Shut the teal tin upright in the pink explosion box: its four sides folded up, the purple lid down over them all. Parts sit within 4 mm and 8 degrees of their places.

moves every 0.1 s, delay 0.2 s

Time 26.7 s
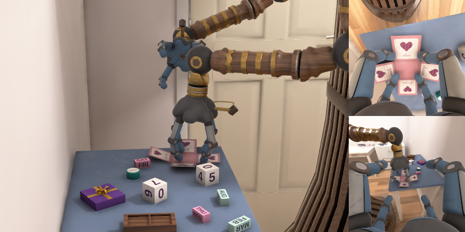C518 R509607710495521402430569518140t500420679i580500679m500580679r420500679e605548798 L515654645492600501564506423077t500552679i553497679m500455679r454500679e618571608

L498503500499500488500r508500498
L497501500499499488500
L497499499499499488500i488506497m500501500
L498499499499500487500
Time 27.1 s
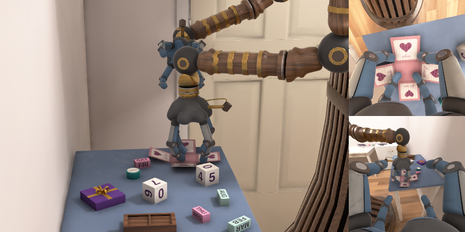C518 R509607710495521402430569518140t500420679i580500679m500580679r420500679e605548798 L515655645507600499564495423066t500550679i550494678m500465675r464500675e609571610

L498499499499500487500
L498498500499500487500
L497498499499500487500
L497498499499500488500
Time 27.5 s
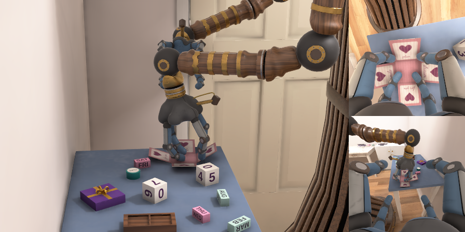C518 R509607710495521402430569518140t500420679i580500679m500580679r420500679e605548798 L514654645525597498562482424062t500549679i548492678m501467675r466501674e596571613

L499499499499500492500
hold
hold
L502501499500500499500
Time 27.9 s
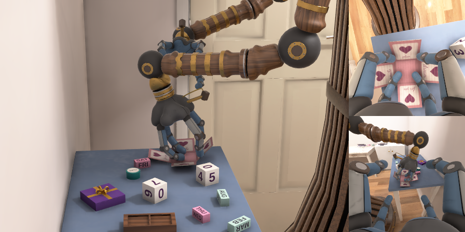C518 R509607710495521402430569518140t500420679i580500679m500580679r420500679e605548798 L513653645538592497559473424061t500549679i548493678m502468674r467502674e584569615

hold
L502501499500500500500i491504497m498497501r496498501
L504501499500500507500t500496499i495504499m498491503r491498503
L507501499501500515500t500505499i505504500m498481504r481498504
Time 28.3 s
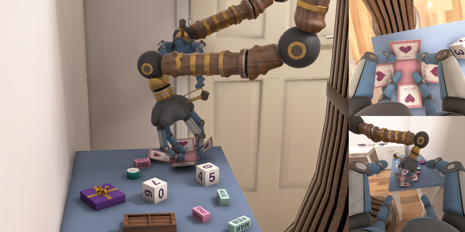C518 R509607710495521402430569518140t500420679i580500679m500580679r420500679e605548798 L513653645538592497559474424061t500549679i548493678m502468674r467502674e584569615

L509498499501500519500t500510500i511504501m499474505r475499505
L509493499501500518500t500512500i513505501m499474504r475500504
L506485499501500514500i511506500m500479502r480500502
L500477498501500510500t500503500i504504500m500493500r493500500
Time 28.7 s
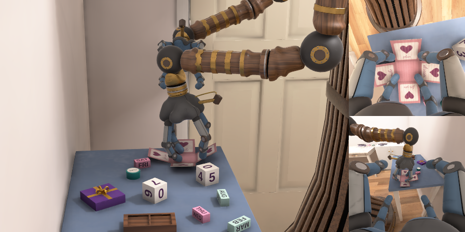C518 R509607710495521402430569518140t500420679i580500679m500580679r420500679e605548798 L515653645517599498563488423086t500555679i554496679m500450678r449500678e598571612

L491473492501499509500m500499500r499500500
L482472484501499511500t500499500i499500500m500503500r503500500
L474476477502500512500
L468481472502500511500
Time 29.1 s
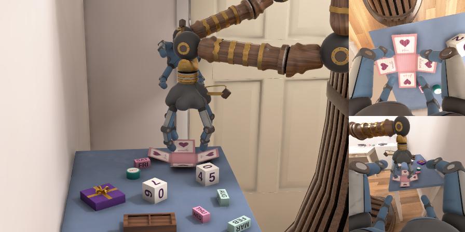C518 R509607710495521402430569518140t500420679i580500679m500580679r420500679e605548798 L512643643500600500565500424103t500560679i561500679m500438679r438500679e610571610

L465486469501500511500
L463490469501500510500
L462497468500499504500
L461502469499499499500
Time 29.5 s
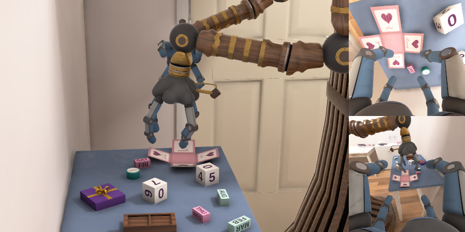C518 R509607710495521402430569518140t500420679i580500679m500580679r420500679e605548798 L497635631483599503563513424100t500560679i560500679m500440679r440500679e611571609

L463505471499500497500
L468507474499500496500
L476506479499499497500
L484503485
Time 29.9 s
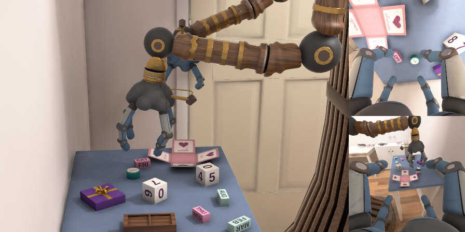C518 R508607710495521402430569519140t500420679i580500679m500580679r420500679e605548798 L480637618485599502564511424100t500560679i560500679m500440679r440500679e596571610

L493501492499500500500
hold
hold
hold
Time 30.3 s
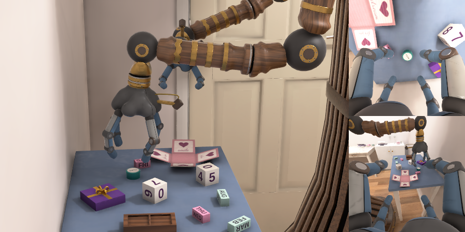C518 R509607710495521402430569518140t500420679i580500679m500580679r420500679e605548798 L473638613488599501565509424100t500560679i560500679m500440679r440500679e586570610

hold
hold
L502509499t500495500i495500500m500506500r506500500
L503518498t500489500i489500500m500512500r511500500
L503521498t500488500i488500500m500512500r512500500
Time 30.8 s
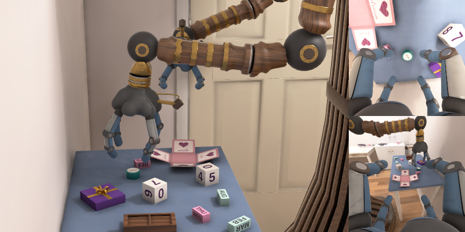C518 R509607710495521402430569518140t500420679i580500679m500580679r420500679e605548798 L473638613488599501565509424100t500560679i560500679m500440679r440500679e587570610

L502519498t500488500i488500500m500512500r512500500
L501518499t500488500i488500500m500513500r512500500
L501516499t500497500i492500500m500503500r507500500
L501514499t500497499i495500499m500506498r506500499
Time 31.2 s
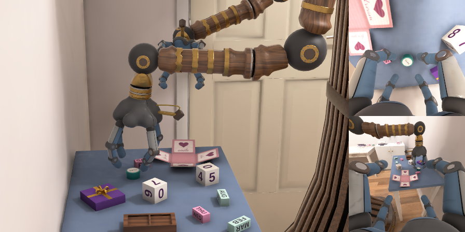C518 R509607710495521402430569518140t500420679i580500679m500580679r420500679e605548798 L474647612488599501565509424076t500547679i549500679m500452679r452500679e587570610

L501513499t500498500i499500500m500503500r502500500
L501508499t500499500i499500500m500502500r501500500
Lt500496499i494500498m500506498r506500498
Lt500493498i487500496m500512496r513500496
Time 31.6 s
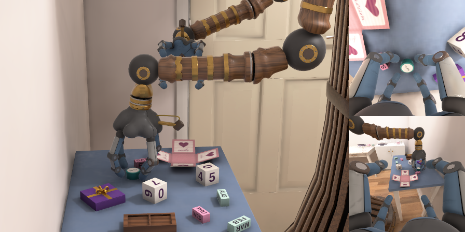C518 R509607710495521402430569518140t500420679i580500679m500580679r420500679e605548798 L474654612488599501565509424062t500541678i541500678m500460678r460500678e586570610

Lt500491497i485500495m500514495r515500495
Lt500492497m500511496r511500496
Lt500504502i507500503m500492503r492500503
Li511500505m500489505r488500505
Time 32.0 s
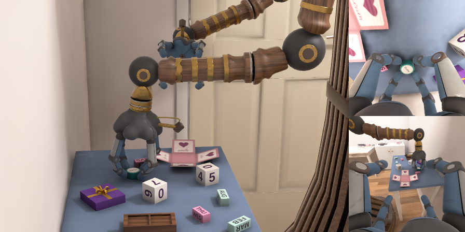C518 R509607710495521402430569518140t500420679i580500679m500580679r420500679e605548798 L474655612488599501565509424045t500534677i531500675m500470675r470500676e586570610

Li512500505m500488505r487499505
Lt500503502i505500502m500495502r495500502
Lt500502501m500499500r500500499
L501500499t500502501r502500499
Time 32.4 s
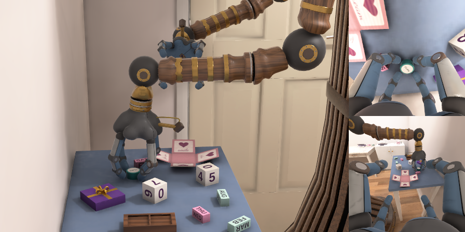C518 R509607710495521402430569518140t500420679i580500679m500580679r420500679e605548798 L474654612487599501565509424054t500536678i536500678m500463679r462500679e586570610

hold
Lm500501500
hold
L501500499t500503501
hold
L501500500
hold
Lt500502501
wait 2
Lt500497500i496500500m500504500r503500500
Lt500491500i490500500m500510500r509500500
Lt500488500i488500500m500512500r512500500
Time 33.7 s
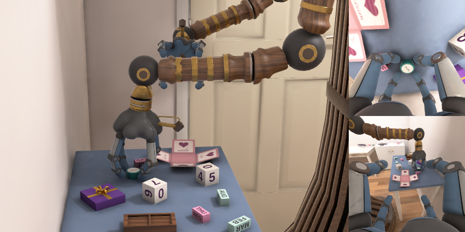C518 R509607710495521402430569518140t500420679i580500679m500580679r420500679e605548798 L474654613488599501565509424056t500538679i538500679m500462679r462500679e586570610

Lt500488500i487500500m500513500r512500500
Lt500495500i494500500m500506500r505500500
Lt500498499i498500499m500503498r502500499
Lt500495497i494500496m500508495r507500496
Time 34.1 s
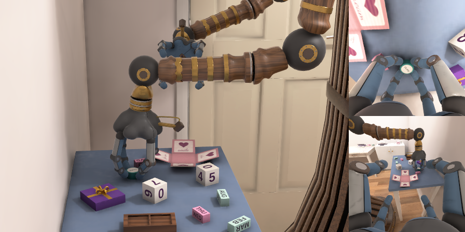C518 R509607710495521402430569518140t500420679i580500679m500580679r420500679e605548798 L474654613488599501565509424036t500528680i528500680m500472681r472500680e586570610

Lt500492495i489500494m500512493r511500494
Lt500491495i487500493m500514493r513500493
Lt500491496i488500494r512500494
Lm500513494
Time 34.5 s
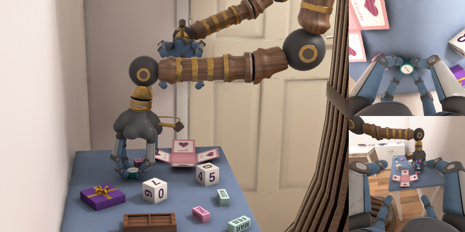C518 R509607710495521402430569518140t500420679i580500679m500580679r420500679e605548798 L474654613488599501565509424035t500527679i527500679m500473679r472500679e586570610

hold
hold
L501488499
L501476500
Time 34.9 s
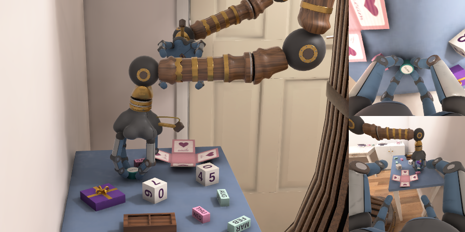C518 R509607710495521402430569518140t500420679i580500679m500580679r420500679e605548798 L474654613488599501565509424035t500527679i527500679m500473679r473500678e586570610

L505466503
L512462509501500502500
L523469519501500505500
L534480528501501507500
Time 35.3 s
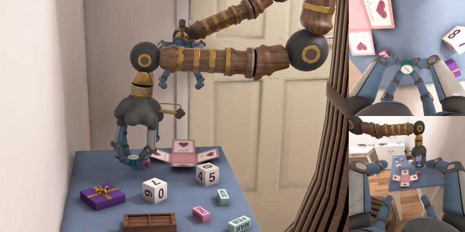C518 R509607710495521402430569518140t500420679i580500679m500580679r420500679e605548798 L475643614487599501565510424035t500527679i527500679m500473679r473500678e588570610

L539488533501501508500
L540493534501500506500
L539500535501501500500
L537506534500501494500
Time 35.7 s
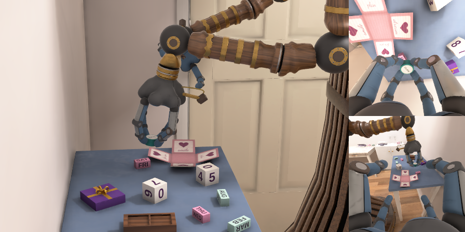C518 R509607710495521402430569518140t500420679i580500679m500580679r420500679e605548798 L489634626476597502563517424035t500527679i527500679m500473679r473500678e606571609

L534510532499500492500
L531512528499500492500
L523516520500501494500
L514520511500501497500
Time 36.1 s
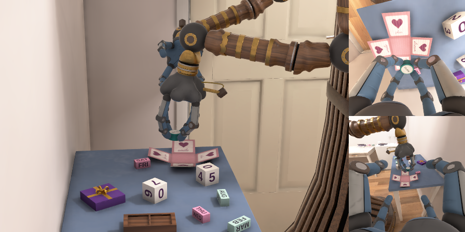C518 R509607710495521402430569518140t500420679i580500679m500580679r420500679e605548798 L505637641483599501563512424035t500527679i527500679m500473679r473500678e616571609

L507521504
L502519500
L500511499
hold
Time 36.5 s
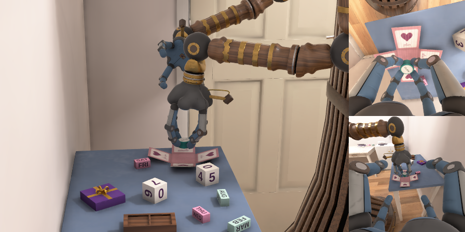C518 R509607710495521402430569518140t500420679i580500679m500580679r420500679e605548798 L510646646488599501563509423035t500527679i527500679m500473679r473500678e616571609

hold
hold
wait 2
L501506497
L501512496
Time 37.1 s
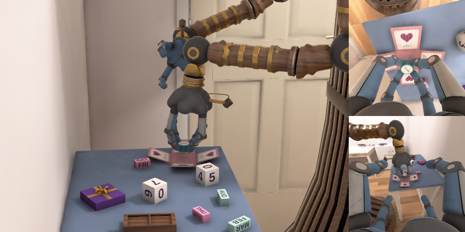C518 R509607710495521402430569518140t500420679i580500679m500580679r420500679e605548798 L510648646488599501563509423035t500527679i527500679m500473679r473500678e616571609

L501514496
L501511498
L501506499
hold
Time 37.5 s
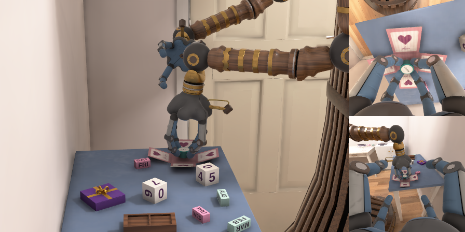C518 R509607710495521402430569518140t500420679i580500679m500580679r420500679e605548798 L510653645488599501563509423035t500527679i527500679m500473679r473500678e616571609

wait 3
Rt500495500i505500500m500505500r495500500 L500500499t500495498i494500498m500507497r506500498
L500501499t500499500i499500500m500501500r501500500
Lt500501500i501500500m500499500r499500500
Lt500502500i502500500m500499500r499500500
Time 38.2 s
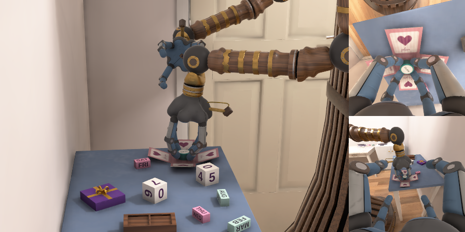C518 R509607710495521402430569518142t500419679i580500679m500580679r420500679e605548798 L510654645488599501563509423035t500527679i527500679m500473679r472500679e616571609

Lt500503499i502500499m500498499r498500499
L501499499t500503499i503500499m500498499r497500499
L501495499t500510500i508500500m500491500r491500500
L501489499t500513500i513500500m500487500r486500500
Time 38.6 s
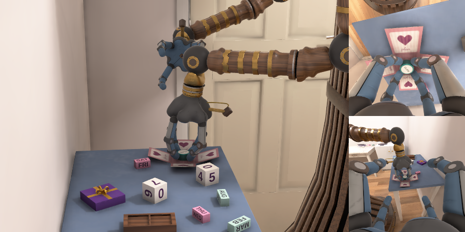C518 R509607710495521402430569518150t500415679i584500679m500584679r416500679e605548798 L510654645488599501563509423039t500529679i529500679m500471679r470500679e616571609

L501482499500501500500t500516500i517500500m500483500r483500500
L500479500500504499500t500517500i519500500m500482500r482500500
L500485500499509498500t500517500i519500500m500481500r481500500
R501500497 L500493499499514498500t500518500i519500500m500481500r481500500
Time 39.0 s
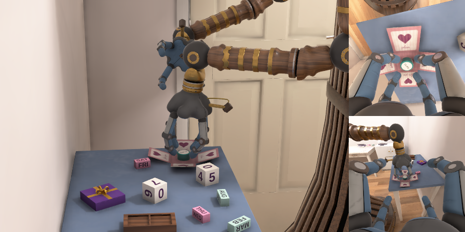C518 R509607710495521402430569518150t500415679i584500679m500584679r416500679e605548798 L510649644487599501563509423064t500542678i540500678m500459679r458500678e616571609

R501504489e493499502 L500497499499517497500t500518500i519500500m500481500r481500500
R502509478e488498502 L500497499499517497500t500518500i519500500m500481500r481500500
R503514467e488504493 L500497499499517497500t500518500i519500500m500481500r481500500
R504517459500499500500e490512483 L500497499499517497500t500518500i519500500m500481500r481500500
